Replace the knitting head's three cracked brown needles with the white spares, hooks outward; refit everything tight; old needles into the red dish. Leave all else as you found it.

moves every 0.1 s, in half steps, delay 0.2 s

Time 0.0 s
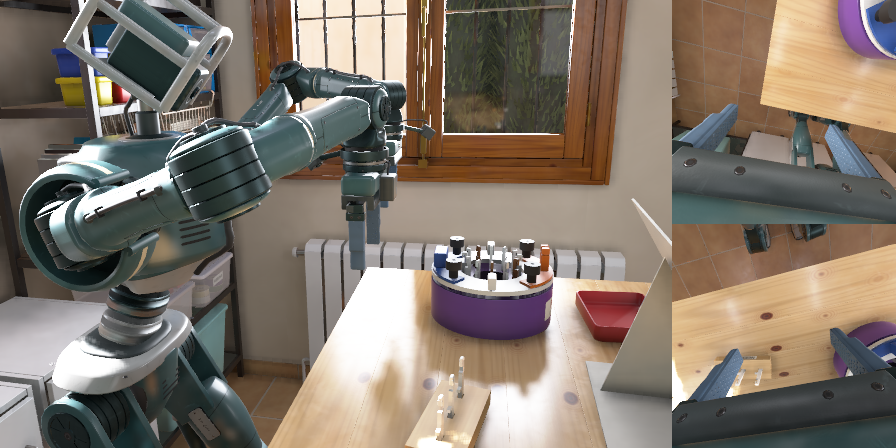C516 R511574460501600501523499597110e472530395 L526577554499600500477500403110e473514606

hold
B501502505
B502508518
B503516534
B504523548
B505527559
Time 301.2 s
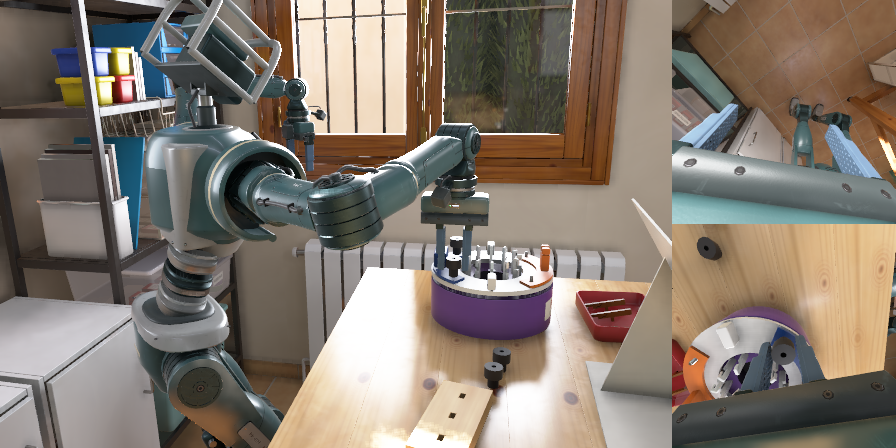C516 R550592490500600500401500513034e503550432 L472577662499600499549500413110e397517665

R500500500501392502500
R500500500501392502500
R500500500501392502500
R500500500501392502500
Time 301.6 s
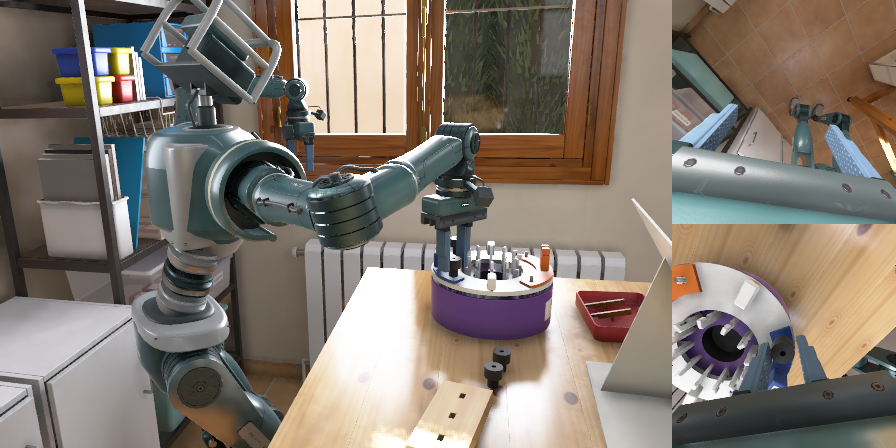C516 R549591490500600500423500436032e503550432 L472577662499600499549500413110e397517665

R500500500501390502500
R500500500501390502500
R500500500501392502500
R500500500501392502500
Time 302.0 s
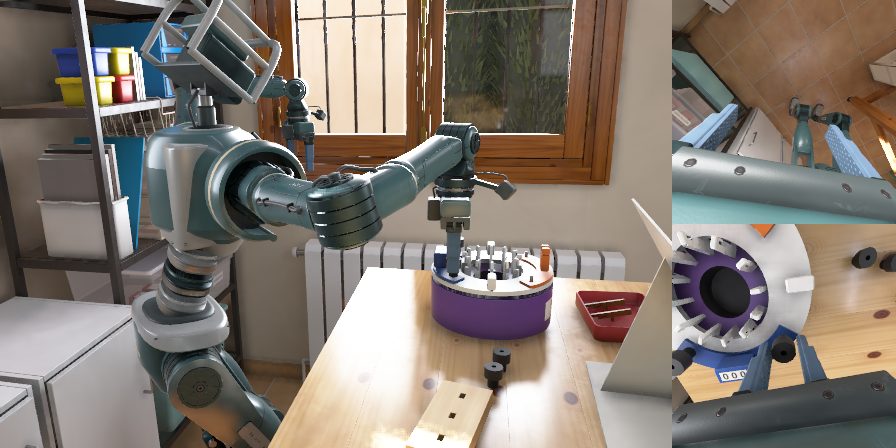C516 R549592490500600500495500400032e503550432 L472577662499600499549500413110e397517665

R500500500501392502500
R500500500501392502500
R500500500501392502500
R500500500501392502500
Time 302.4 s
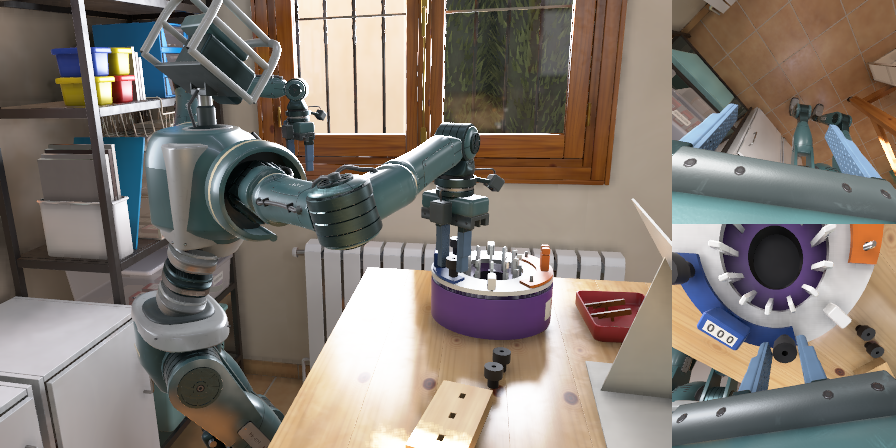C516 R549592490500600500562500422032e503550432 L472577662499600499549500413110e397517665

R500500500500392500500
R500500500501392502500
R500500500499392503500
R500500500499392503500
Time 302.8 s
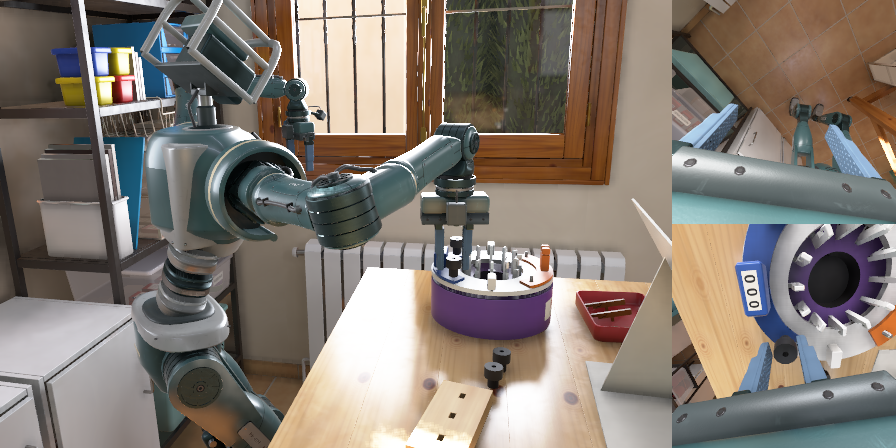C516 R549592490500600500600500502032e502550432 L472577662499600499549500413110e397517665

R500500500501390502500
R500500500501390502500
R500500500501392502500
R500500500501392502500
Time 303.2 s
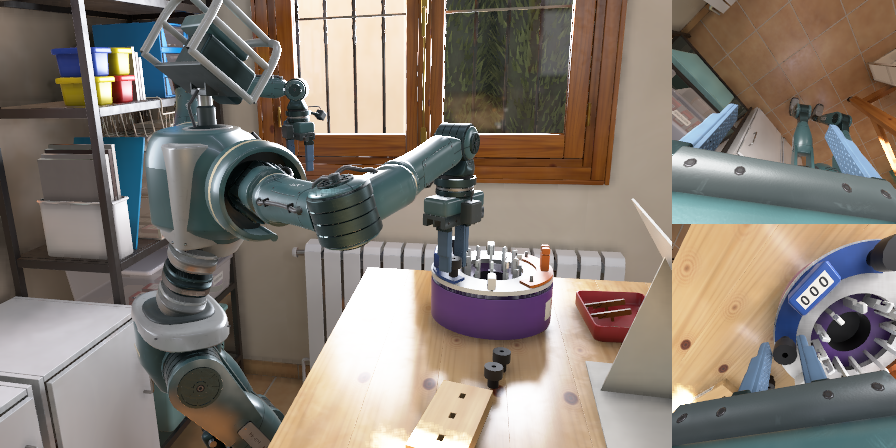C516 R550592490500600500573500568032e503550432 L472577662499600499549500413110e397517665

R500500500499392503500
R500500500499392503500
R502500499501392502500
R500500500501406502488
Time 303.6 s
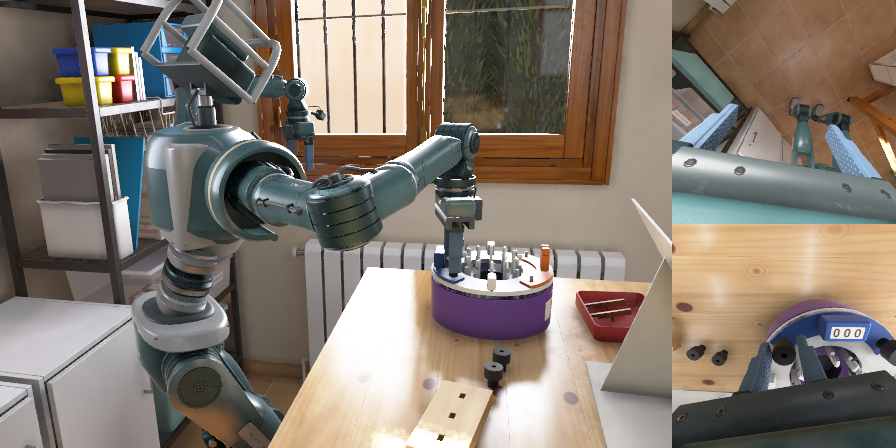C516 R549592490500600500489500599032e503550432 L472577662499600499549500413110e397517665

R500500500500482500500e506510501
R500500500499566498500
R499500503499604498500
R501500502499608498500
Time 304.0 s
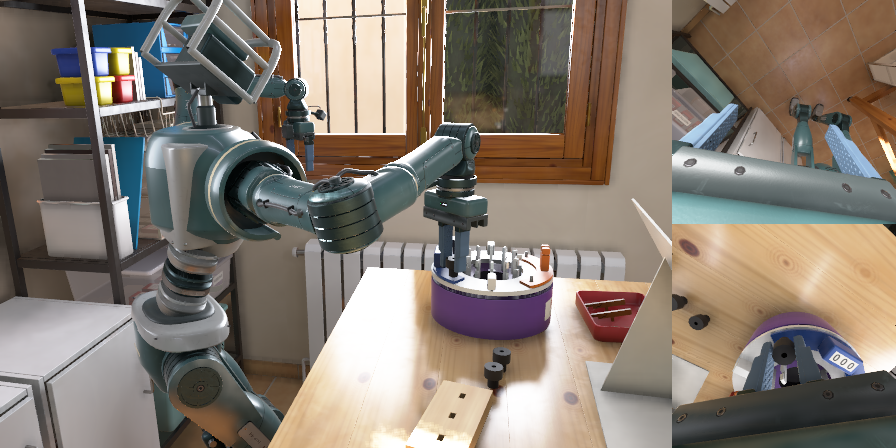C516 R550592490500600500448500586026e503551432 L472577662499600500549500413110e397516665

R500500500499608498492
R500500500498610497500
R500500500498610497500
R500500500498608497500
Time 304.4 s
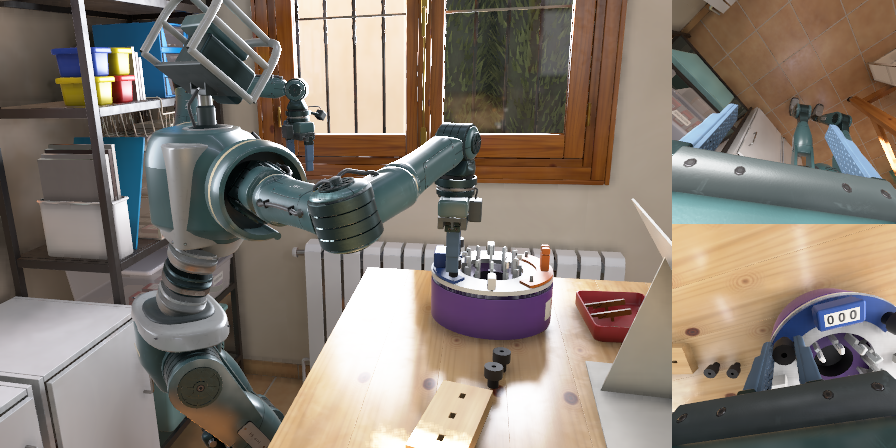C516 R550592490499600501536499593026e503551432 L472577662499600499549500413110e397516665

R500500500499608498500
R499500498499608498500
R499500498498608497500
R499500498498608497500
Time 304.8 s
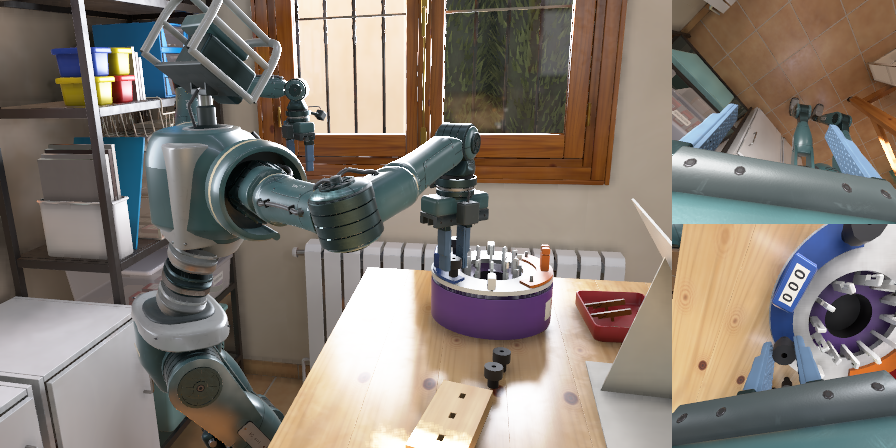C516 R550592490500600501593500537026e503551432 L472577662499600499549500413110e397516665

R499500498499610498500
R498500497499610498500
R496500498498608497500
R496500498496608498500
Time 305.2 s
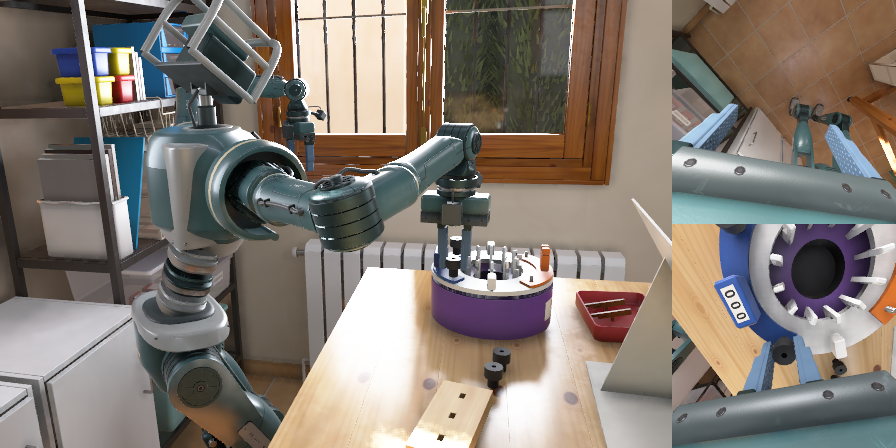C516 R550592490500600501590501457026e503551432 L472577663499600499549500413110e397516665

R496500498496608498500
R494500499496608498500
R494500499496610498500
R494500499497608499500e503506501
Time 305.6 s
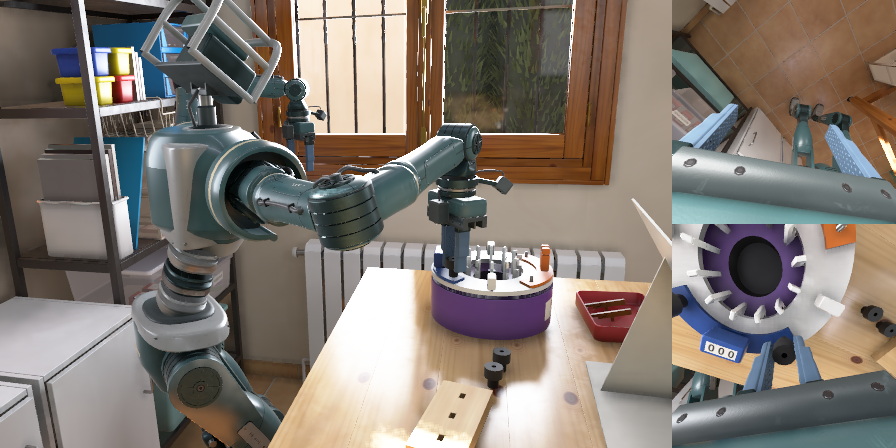C516 R550592490500600501530501405026e503550432 L472577662499600499549500413110e397516665

R496500500497608499500
R494500502497608499504
R494500502497608499500
R494500502497608499500
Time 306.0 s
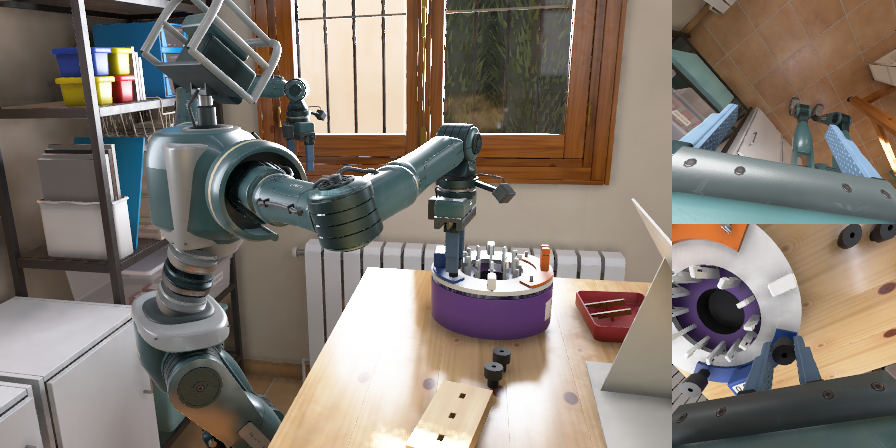C516 R550592490500600501459501409026e503550432 L472577662499600500549500413110e397517665

R495500503499608498500
R495500503499608498500
R497500502499608498500
R498500504501600497500
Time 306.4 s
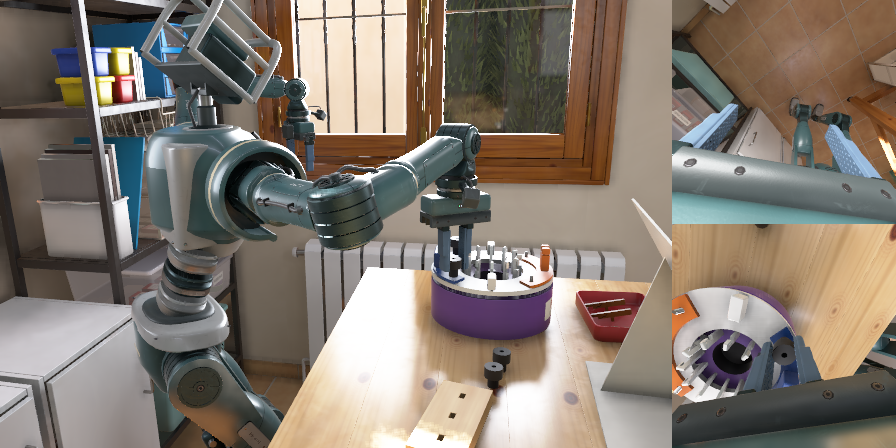C516 R550592489500600500405500468026e503550432 L472577662499600500549500413110e397516665

R498500504501562497500
R498500504502522499500
hold
hold
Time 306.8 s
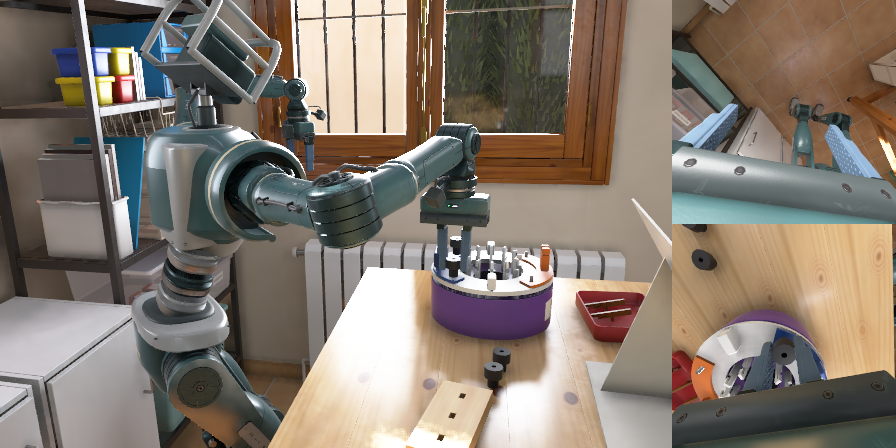C516 R550592489500600500407500536026e503550432 L472577662499600500549500413110e397516665

R498500504501452502510
R498500504501408502507
R498500504501392502500
R500500500501390502500
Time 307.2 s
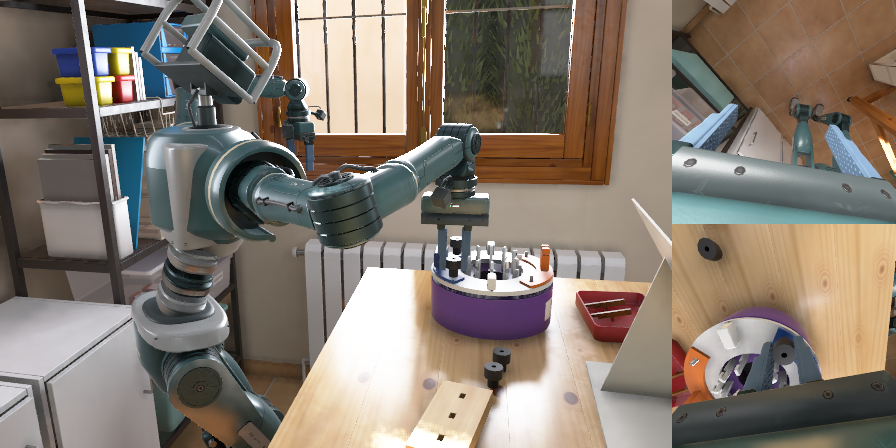C516 R550592490500600500401500514030e503550432 L472577662499600500549500413110e397516665

R500500500501390502500
R500500500501392502500
R500500500499392503500
R500500500499392503500
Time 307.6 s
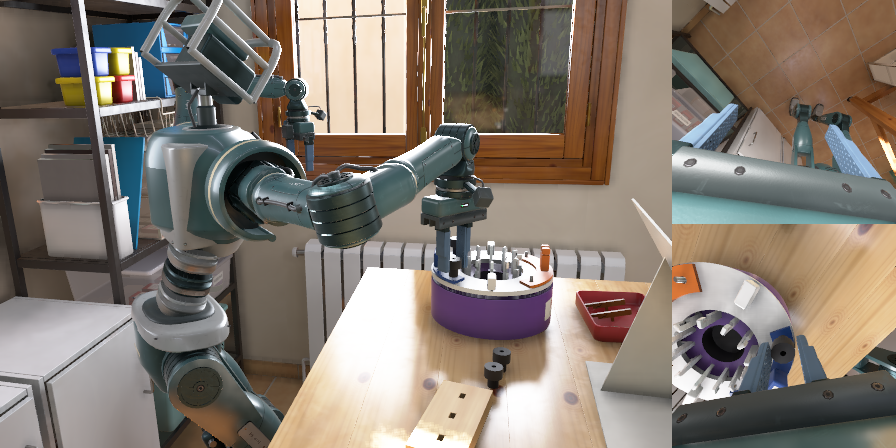C516 R550592490500600500423500436033e503550432 L472577662499600499549500413110e397516665

R500500500501392502500
R500500500501390502500
R500500500501390502500
R500500500501392502500
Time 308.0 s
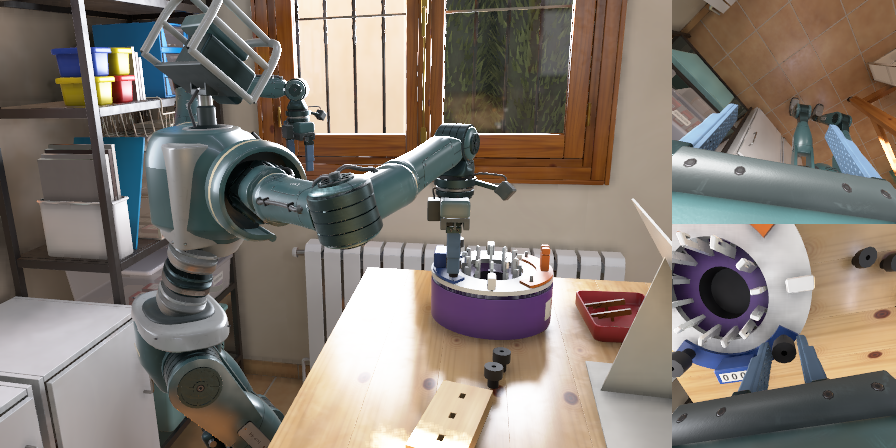C516 R550592490500600500494500400033e503550432 L472577662499600499549500413110e397516665

R500500500501392502500e503508501
R500500500499392503500
R502500499499392503500
R500500500501392502500
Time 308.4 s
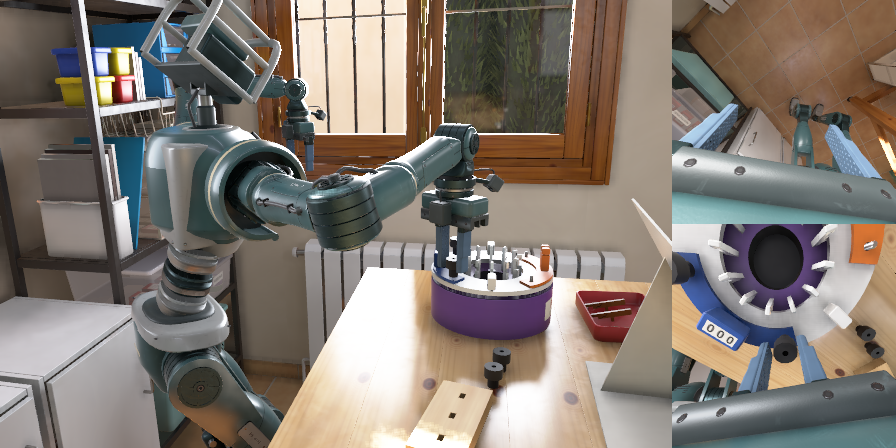C516 R549592490500600500570500429033e503550432 L472577662499600499549500413110e397516665

R500500500501392502500
R500500500501392502500
R500500500501392502500
R500500500499392503500
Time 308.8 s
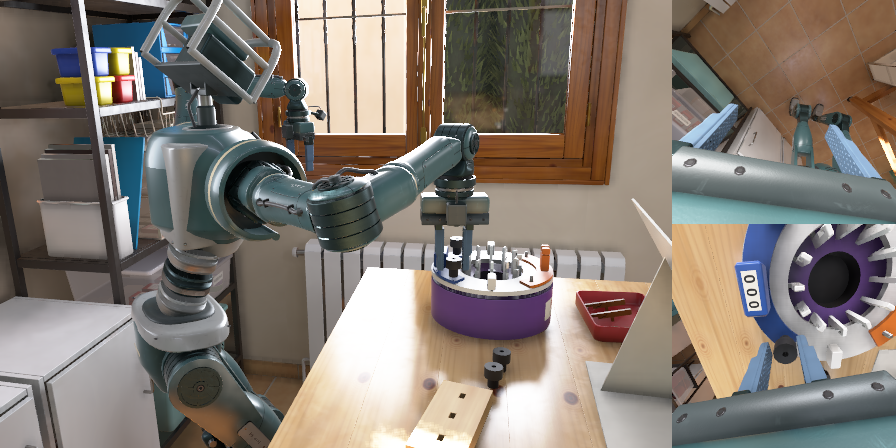C516 R550592490500600500600500492033e503551432 L472577662499600499549500413110e397516665

R500500500499392503500
R500500500501392502500
R500500500501390502500
R500500500499390503500
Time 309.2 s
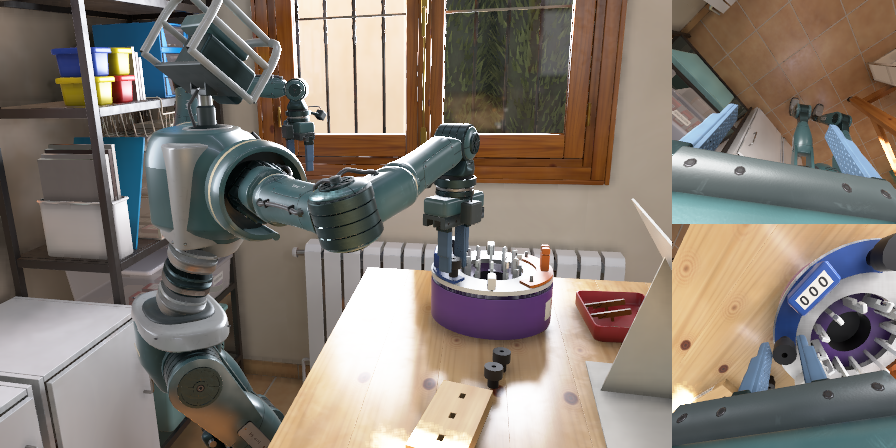C516 R550592490500600500566500575033e503551432 L472577662499600499549500413110e397516665

R500500500499392503500
R500500500501392502500
R500500500501392502500
R500500500501408502488
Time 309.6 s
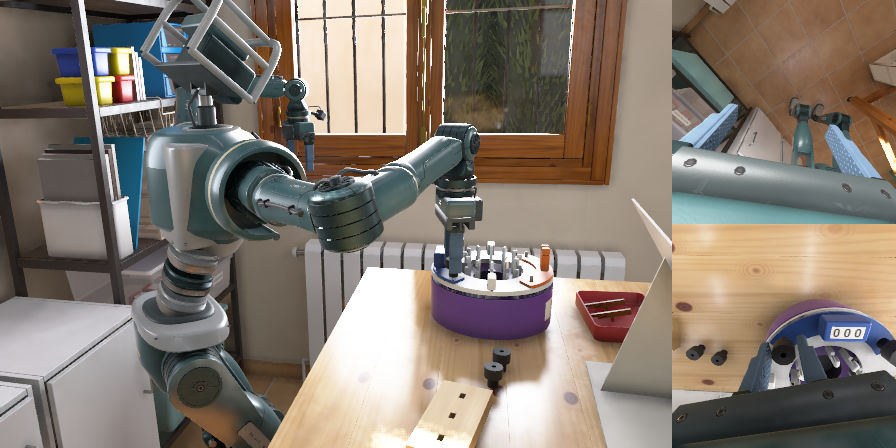C516 R550592490500600500489500599033e503551432 L472577662499600499549500413110e397516665

R500500500500484500500
R500500500499564498500
R498500501499602498500
R498500501499610498500
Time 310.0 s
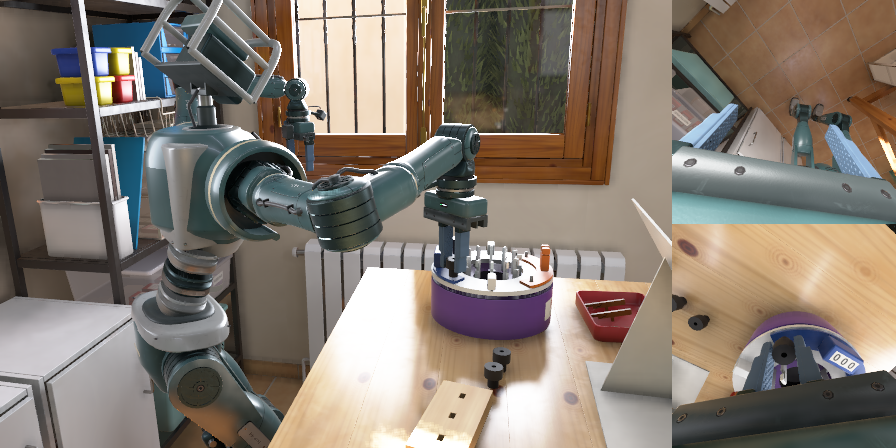C516 R550592490500600500456500590026e503551432 L472577662499600500549500413110e397516665

R500500500499610498492
R500500500498610497500
R500500500498610497500
R500500500498608497500e503506501
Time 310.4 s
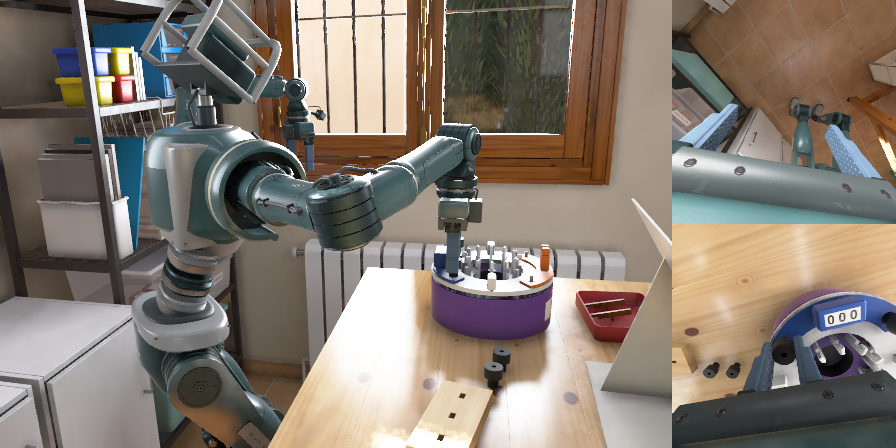C516 R550592490499600501535499593026e503550432 L472577662499600499549500413110e397516665

R499500498496608498500
R499500498497608499500
R499500498499608498500
R499500498498610497500
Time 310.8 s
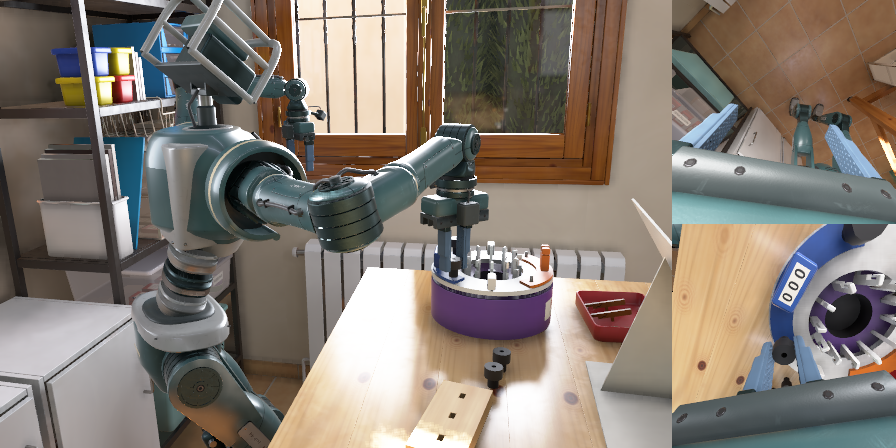C516 R550592490500600501588500547026e503551432 L472577662499600499549500413110e397517665

R497500499498610497500
R497500499498608497500
R497500499499608498500
R497500499499608498500
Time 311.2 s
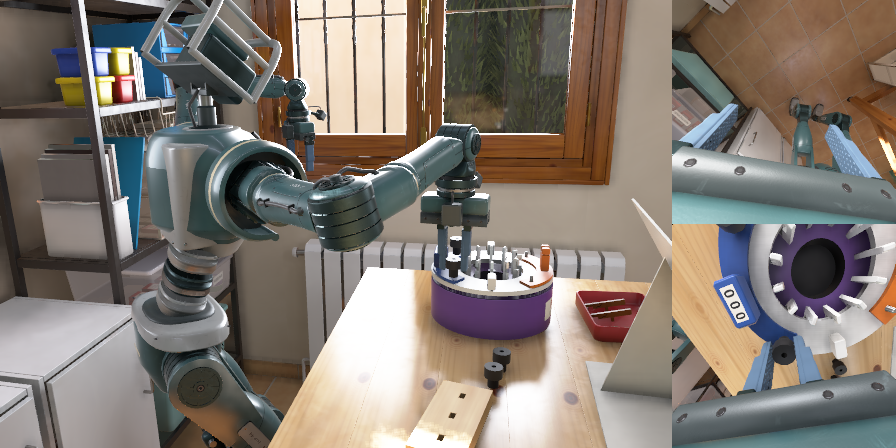C516 R550592490500600501590500457026e503551432 L472577662499600499549500413110e397516665

R497500499498608497500
R497500499496610498500
R496500500496610498500
R496500500496608498500
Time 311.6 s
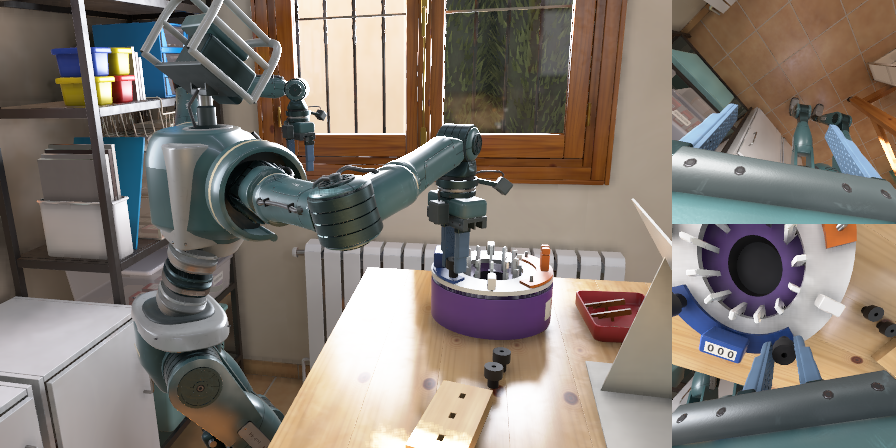C516 R550592490500600501530501405026e503550432 L472577662499600500549500413110e397516665

R496500500496608498500e503506501
R496500500497608499500
R496500500497608499500
R496500500497608499500
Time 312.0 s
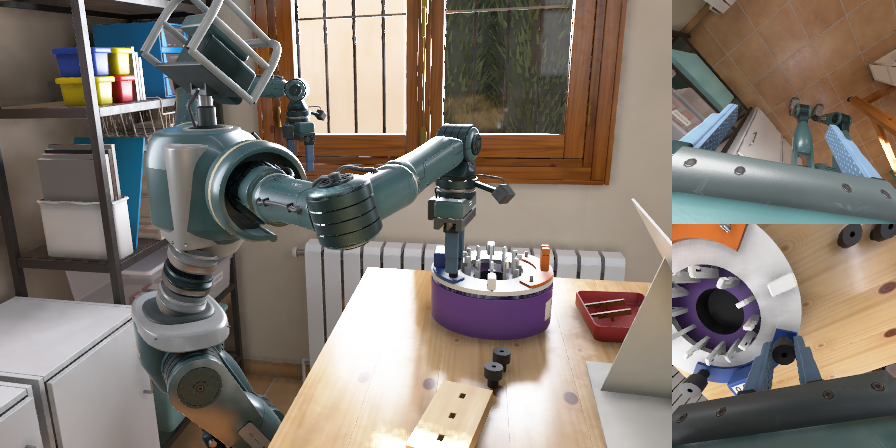C516 R550592490500600501449501414026e503550432 L472577662499600499549500413110e397517665

R497500502497608499500
R497500502497608499500
R497500502499608498500
R497500502499600498500
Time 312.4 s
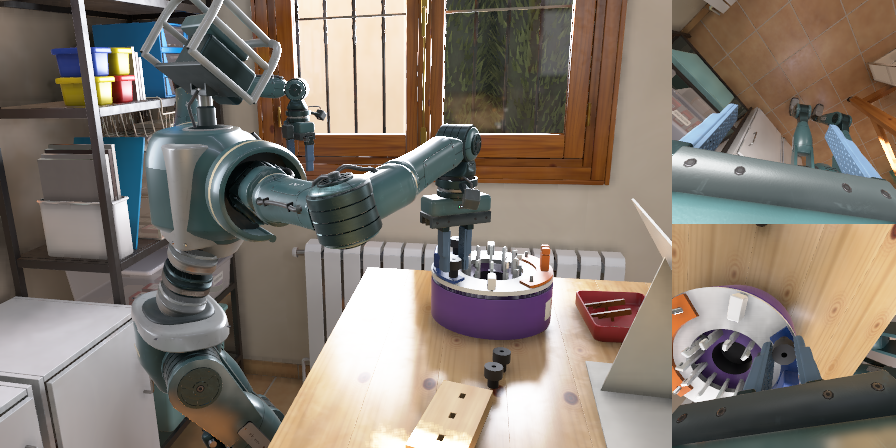C516 R550592490500600500402500478026e503550432 L472577662499600500549500413110e397517665

R497500502499562498500
R498500504499522498500
hold
hold
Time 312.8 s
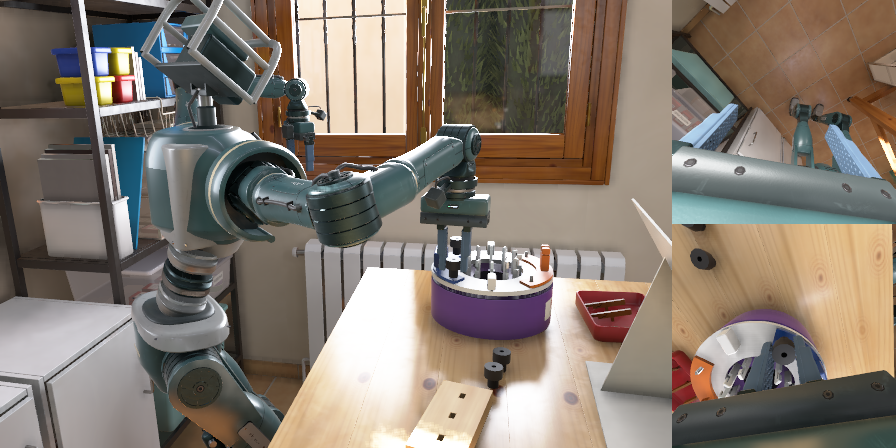C516 R550592490500600500407500536026e502549432 L472577662499600500549500413110e397517665

R500500500500500500500
hold
hold
hold
R499500503500452500510
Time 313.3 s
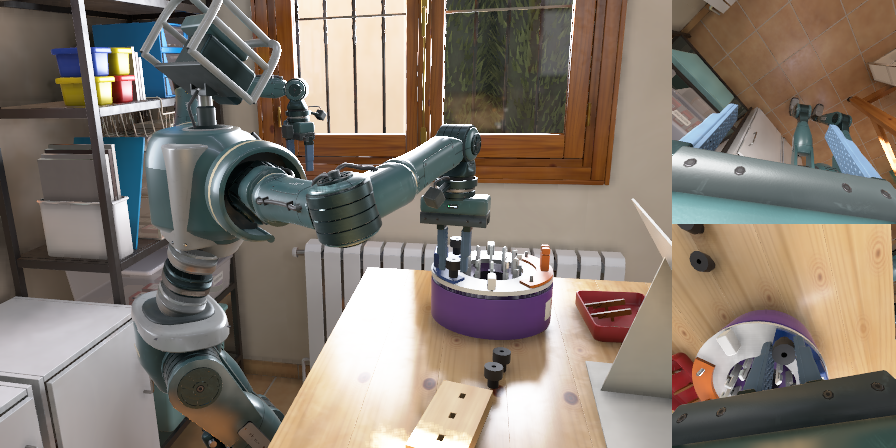C516 R550592490500600500407500537026e503549432 L472577662499600499549500413110e397517665

R499500503501406502507
R498500501501392502500
R500500500501392502500
R500498500501392502500
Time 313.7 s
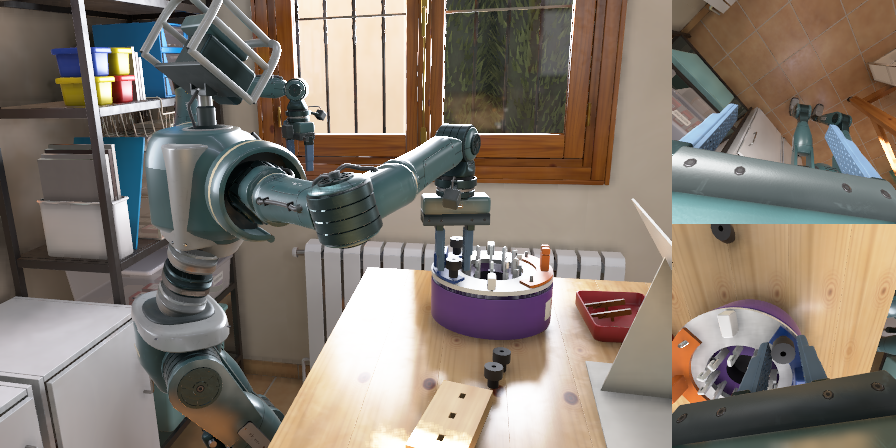C516 R550592490500600500400500503033e503550432 L472577662499600499549500413110e397517665

R500500500501392502500
R500500500499392503500
R500500500499390503500
R500500500501390502500
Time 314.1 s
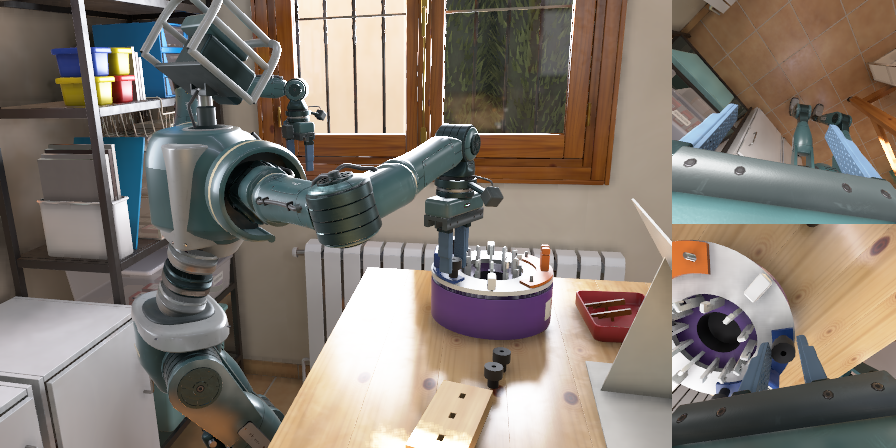C516 R550592490500600500437500422033e503549432 L472577662499600499549500413110e397517665

R500500500501392502500
R500500500501392502500
R500500500501392502500
R500500500501392502500
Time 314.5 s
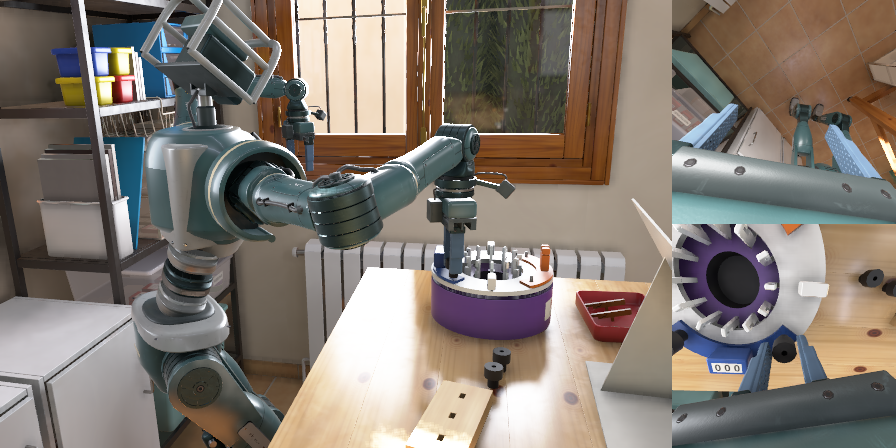C516 R550592490500600500505500400033e503550432 L472577662499600499549500413110e397517665

R500500500501392502500
R500500500501392502500
R500500500501392502500
R500500500501392502500
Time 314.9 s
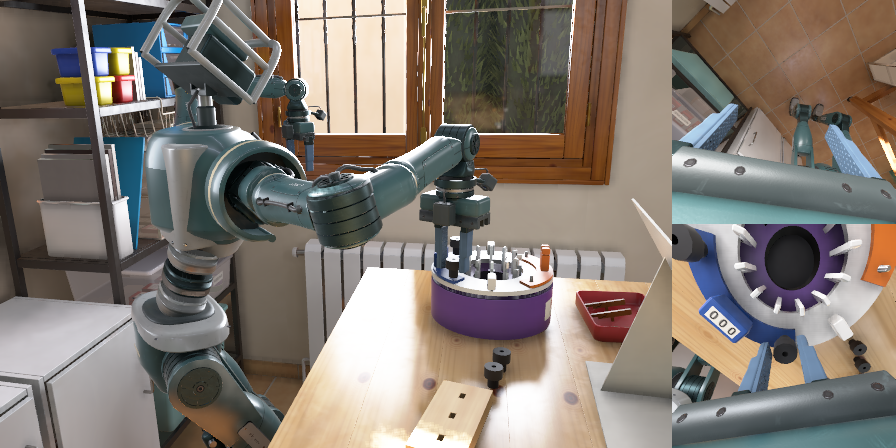C516 R550592490500600500577500436033e503550432 L472577662499600499549500413110e397517665

R500500500499392503500
R500500500499390503500
R500500500501390502500
R500500500501392502500
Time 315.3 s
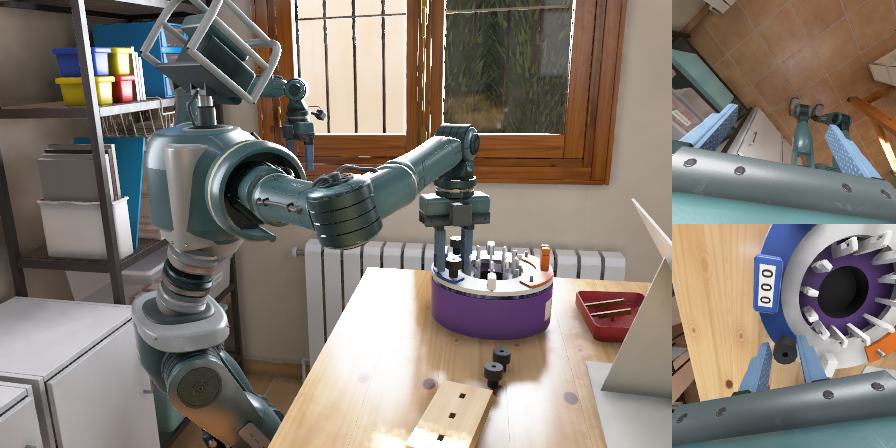C516 R550592490500600500597500523033e503550432 L472577662499600499549500413110e397517665

R500500500501392502500
R500500500499392503500
R500500500499392503500
R500500500501392502500
